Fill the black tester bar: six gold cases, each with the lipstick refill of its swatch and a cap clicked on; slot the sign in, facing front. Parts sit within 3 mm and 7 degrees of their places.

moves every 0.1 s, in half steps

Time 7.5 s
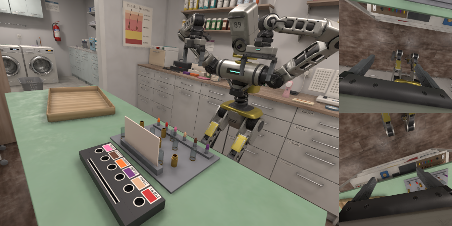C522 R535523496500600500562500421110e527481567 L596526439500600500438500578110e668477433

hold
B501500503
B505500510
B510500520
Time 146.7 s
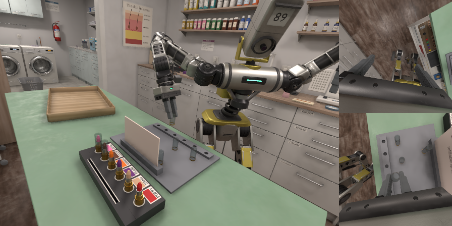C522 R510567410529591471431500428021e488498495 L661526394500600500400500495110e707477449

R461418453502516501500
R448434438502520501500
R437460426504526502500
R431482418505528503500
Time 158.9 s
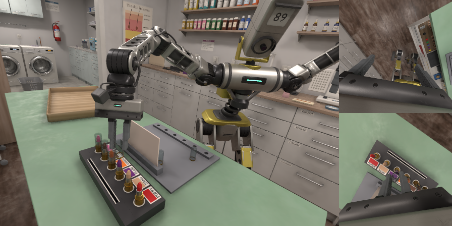C522 R472566346500598479400500503021e488498426 L661526394500600500400500495110e707477449

hold
hold
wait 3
R499524497
R498546495
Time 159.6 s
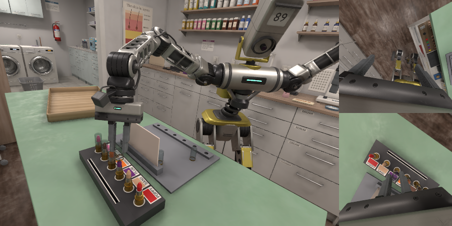C522 R472568346499598479400500503021e488499426 L661526394500600500400500495110e707477449

R498552495
R501538498
R502524501
R500514500
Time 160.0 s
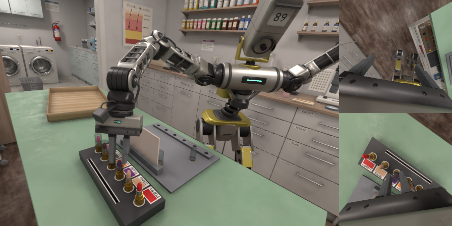C522 R472577345499598479400500503021e488502424 L661526394500600500400500495110e707477449

R499508502
R500502504
R501498507
R501498507
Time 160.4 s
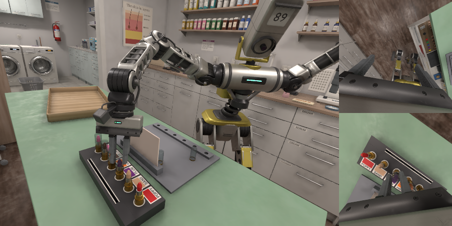C522 R472578346499598479400500503021e487502424 L661526394500600500400500495110e707477449

hold
R499504502
R500508500493500501500
R500512500484500501500
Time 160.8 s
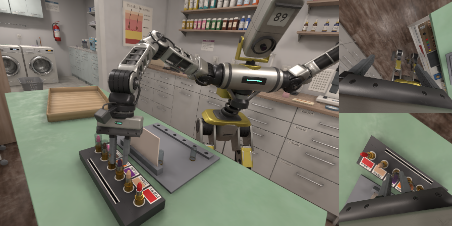C522 R472579346499597476400500503021e486502426 L661526394500600500400500495110e707477449

R499512502482500500500
R499510502482500500500
hold
hold
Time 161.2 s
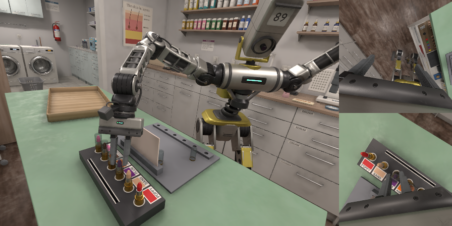C522 R471580347499594466400500503021e483503432 L661526394500600500400500495110e707477449

R500504500500500500500
hold
hold
R500510500
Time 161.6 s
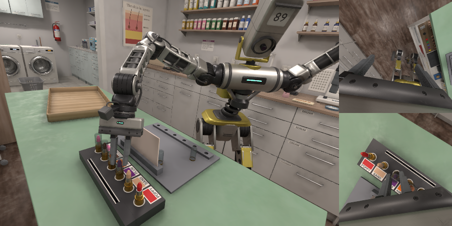C522 R472580347499594466400500503021e483503432 L661526394500600500400500495110e707477449

R501516498
R501522498
R501526498
R498526499
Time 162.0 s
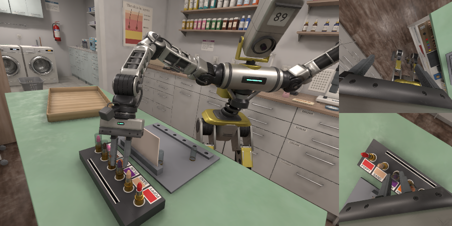C522 R472580346498594465400499503022e483503431 L661526395500600500400500495110e707477449

hold
R498514504
R499504506
R499502506
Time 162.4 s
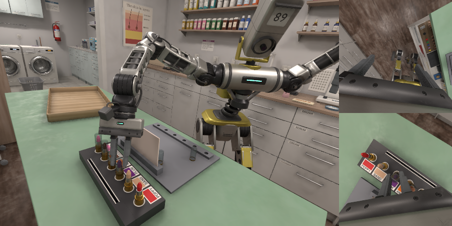C522 R472580346499594465400500503021e483503432 L661526394500600500400500495110e707477449

hold
hold
R499502502503500499515
hold
hold
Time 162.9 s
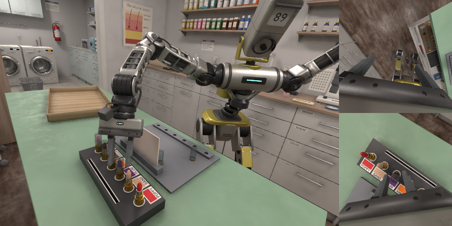C522 R471580347499594466400501503036e482503432 L661526394500600500400500495110e707477449

hold
R500496500
R500478500
R502456501
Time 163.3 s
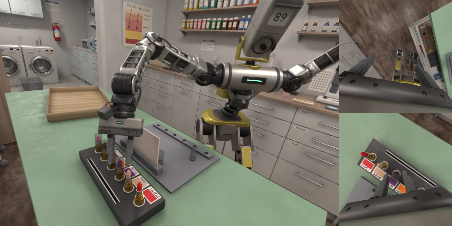C522 R471580347499594466400501503036e483502432 L661526394500600500400500495110e707477449

R505430503500502500500
R511416510502506501500
R525414522502514501500
R540424536504520500500
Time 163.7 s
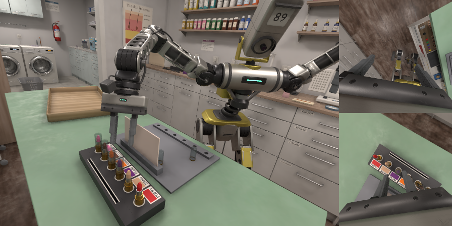C522 R474562349497594466400500508036e484495437 L661526394500600500400500495110e707477449

R552446548505528498500
R560470555507532499500
R564492559507534499500
R567510558507534499500
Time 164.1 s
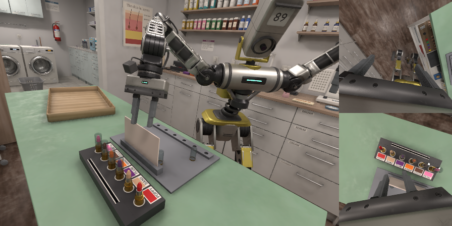C522 R484554359492595470404500527036e490483446 L661526394500600500400500495110e707477449

R563534556505532498500e519474516
R555554550506528496500e498498508
R542574537504522496500e488514492
R529584523501516498500e493514474
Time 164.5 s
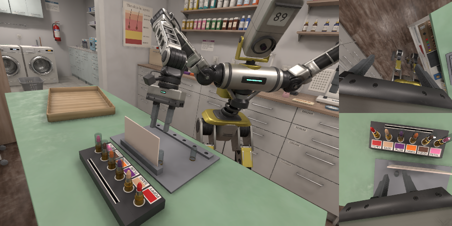C522 R498565371487596477413500549036e492481447 L661526394500600500400500495110e707477449

R517582515501508498500e499512466
R507568508e501512467
R501546503e499512475
R500528500500500500500e499508484
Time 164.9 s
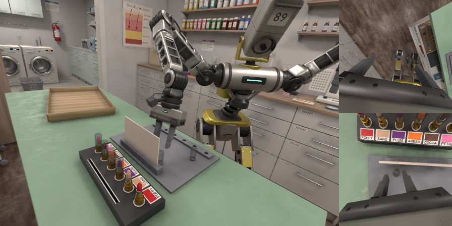C522 R500579373487597478415500552036e491483441 L661526394500600500400500495110e707477449

R500514500e498506490
R501508498
hold
R500502500
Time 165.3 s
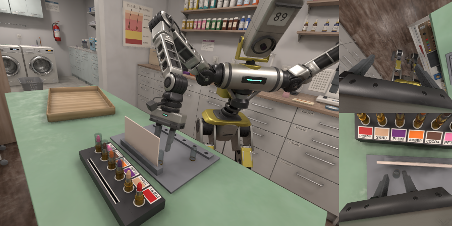C522 R500582373487597478415500552036e491484439 L661526394500600500400500495110e707477449

hold
hold
R500518500
R500534500
R499538502
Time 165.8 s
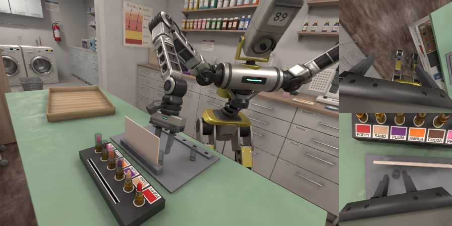C522 R500585373487597478415500552036e491485437 L661526394500600500400500495110e707477449

R500530500
R500518500
R498510499
hold
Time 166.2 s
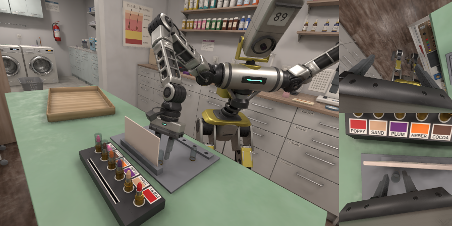C522 R500590373487597478415500552036e491486434 L661526394500600500400500495110e707477449

hold
R500500500500502500463
hold
hold
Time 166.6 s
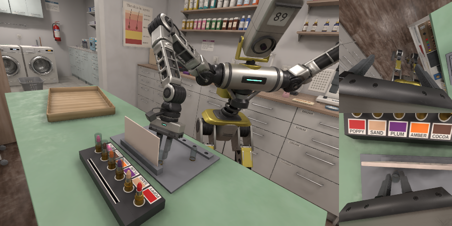C522 R500590373487597478415500553023e491486434 L661526394500600500400500495110e707477449

hold
R500496500
R500474500
R500446500500498500500
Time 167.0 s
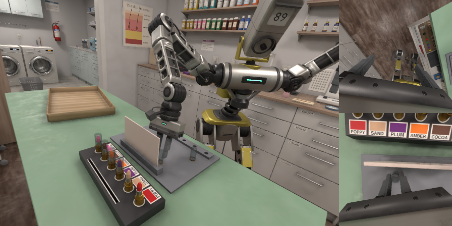C522 R500589373487597478415500553021e491486435 L661526394500600500400500495110e707477449

R499418497
R496400494502498501500
R492390485503494499500
R488392479504490497500
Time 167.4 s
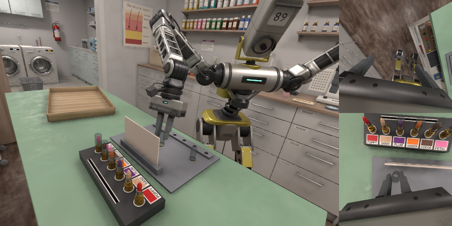C522 R499568371487597478414500551021e491481445 L661526394500600500400500495110e707477449

R481398466504486497500
R473408451505480498500
R464432433508472497500
R455458419508466497500
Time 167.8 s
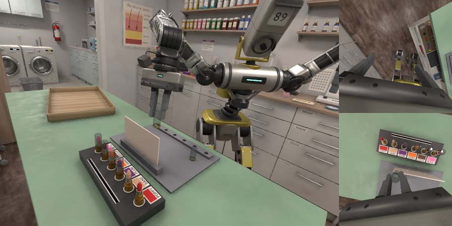C522 R495550363491598480408500540021e491482442 L661526394500600500400500495110e707477449

R449488410508464497500
R449512410507464499500
R454542419507466499500
R461562431506472501500
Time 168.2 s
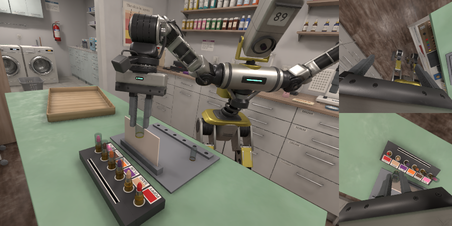C522 R485548345498599486401500515021e495491421 L661526394500600500400500495110e707477449

R471574454504482502500
R486572475499490502500
R494554490
R498532499
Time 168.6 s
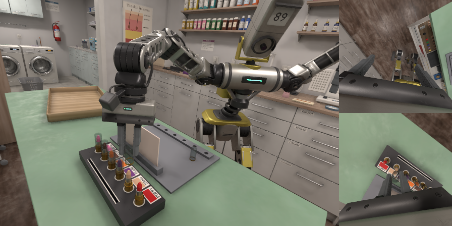C522 R480564336500599488400500503021e497500413 L661526394500600500400500495110e707477449

R499516502
R500508500
hold
R500502500
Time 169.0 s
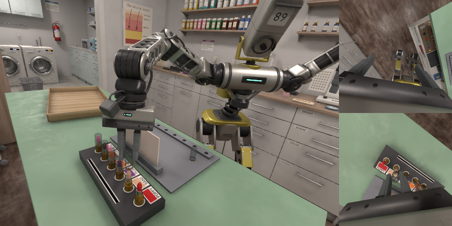C522 R480566336500599488400500503021e497501413 L661526394500600500400500495110e707477449

hold
hold
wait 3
R500524496
R499548493
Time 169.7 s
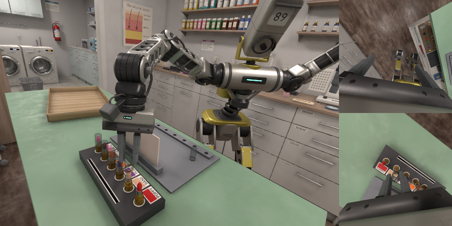C522 R480568336499599488400500503021e497502412 L661526394500600500400500495110e707477449

R498552495
R499540497500500500500
R500526500
R500516500
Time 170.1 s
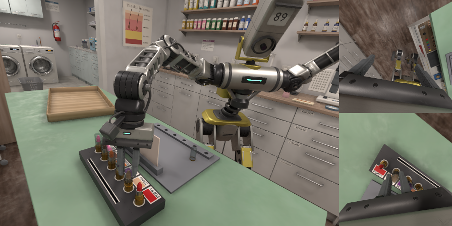C522 R480577335500599488400500503021e497505410 L661526394500600500400500495110e707477449

R501506503
R501500507
R501498507
R500498504
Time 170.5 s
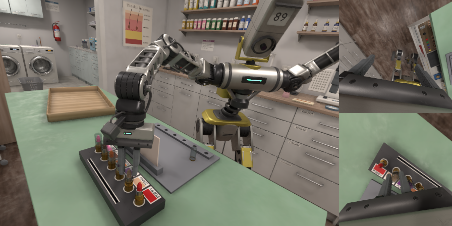C522 R480578336500599488400500503021e496505411 L661526394500600500400500495110e707477449

hold
R499504502
R497508501493500501500
R498512499487500500500
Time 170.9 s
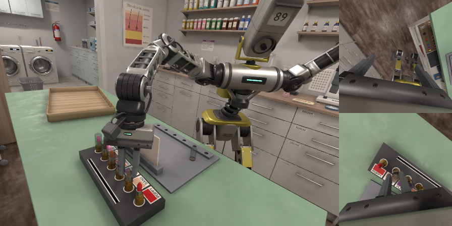C522 R480579337499599486400500503021e495504412 L661526394500600500400500495110e707477449

R500510500482500500500
R501510503482500500500
R501506503488500501500
R499506502496500500500
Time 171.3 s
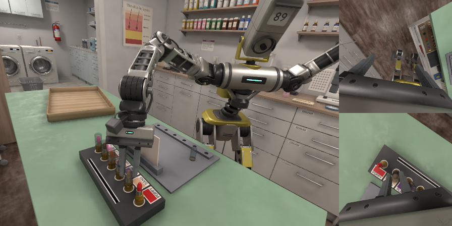C522 R480580337499597474400500503021e491503418 L661526394500600500400500495110e707477449

R500506500
hold
hold
R501512498
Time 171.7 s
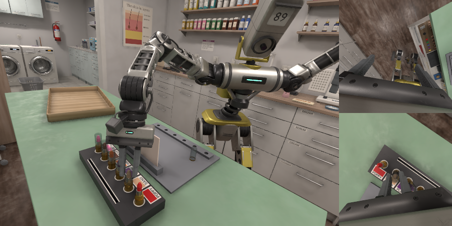C522 R480580337499596474400500503021e490503419 L661526394500600500400500495110e707477449

R499518497
R498524499
R498528499
hold
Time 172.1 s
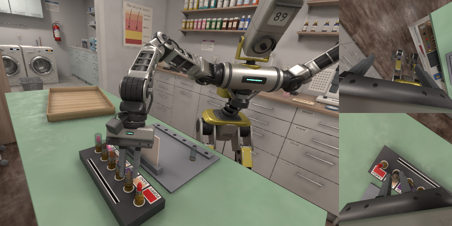C522 R480580336499596473400500503021e491503418 L661526395500600500400500495110e707477449

hold
R499516502
R498506504
R500504504
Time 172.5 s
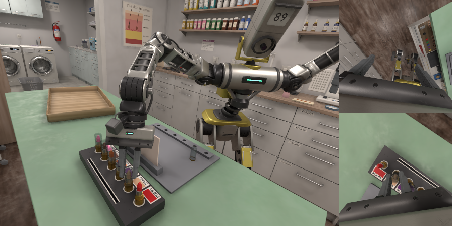C522 R480580336499596473400500503021e491503418 L661526394500600500400500495110e707477449

hold
hold
R499504502
R499504502503500499515
hold
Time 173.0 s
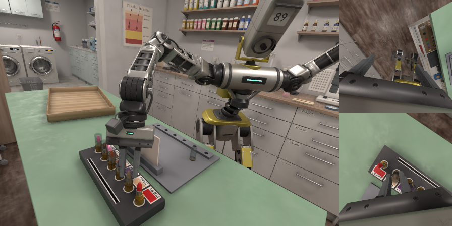C522 R480580337499596473400500503021e490503419 L661526394500600500400500495110e707477449

hold
hold
R501494498
R500476500
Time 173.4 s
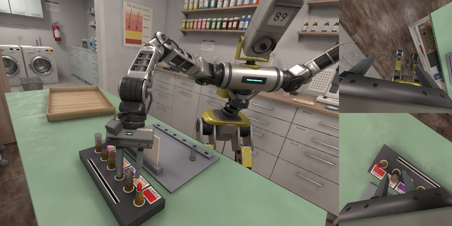C522 R480580337500597474400500503036e491503418 L661526394500600500400500495110e707477449

R504450502
R512426511500504500500
R527418522499508502500
R546436541497514501500e495450554
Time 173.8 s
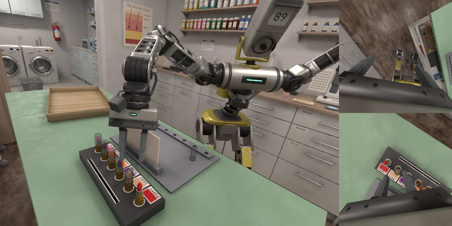C522 R482569338499596474400500505036e491496423 L661526394500600500400500495110e707477449

R565464557497520501500e496452561
R576486567497524501500
R581496570497524501500
R581500570498524499500e515458546
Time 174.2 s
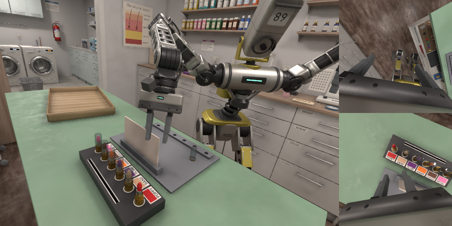C522 R498561353493596471402500522036e492485436 L661526394500600500400500495110e707477449

R579502571498524499500e512468539
R579502571497524501500e503482535
R581502570497524501500e497492528
R579504569497524501500e498496517
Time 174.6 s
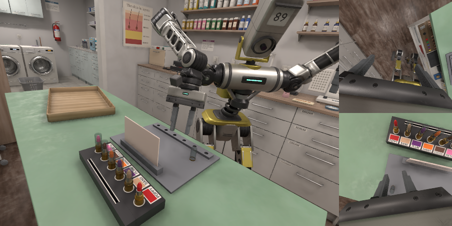C522 R515562368488595470408500538036e493480443 L661526394500600500400500495110e707477449

R576512567497524501500e495504502
R564538555497520501500e497510479
R546566541500514500500e500518455
R529576523501508498500e497528447
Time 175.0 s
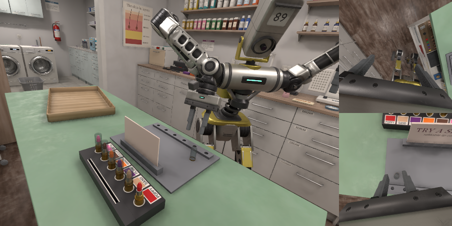C522 R527567379482594470413500550036e493482440 L661526394500600500400500495110e707477449

R512570511e497528452
R504550504500502500500e499518466
R502530501e502510479
R500516500e501506489
